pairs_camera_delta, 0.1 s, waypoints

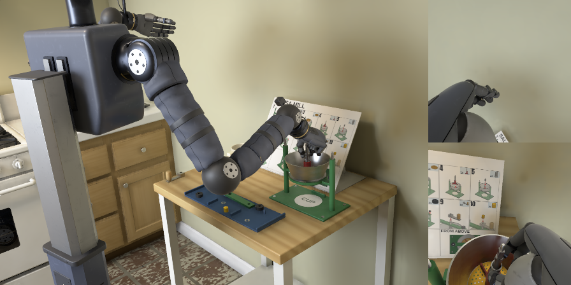R 305 36 1380, -2 71 70, 96 -18 21, 5, tips 15 33 124, 15 61 125, 7 45 63, -10 42 56, -22 41 51. L -158 -440 1554, 99 10 3, 1 17 -98, 96, tips 15 12 123, 21 -106 124, 4 -106 125, -13 -107 122, -28 -104 102. Base. Camera 693, -8 -94 -33

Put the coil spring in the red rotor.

R: position x=+0 y=+0 z=+0 grip=+1 thumb thumb_x=+0 thumb_y=-2 thumb_z=+0 index index_x=+0 index_y=+2 index_z=+0 middle middle_x=+0 middle_y=-1 middle_z=+1 ring ring_x=+0 ring_y=-1 ring_z=+1 little little_x=+1 little_y=-1 little_z=+1 | L: position x=+0 y=+0 z=+0 thumb thumb_x=+0 thumb_y=+0 thumb_z=+0 | base forward=+0 left=+0 turn_left=+0.0
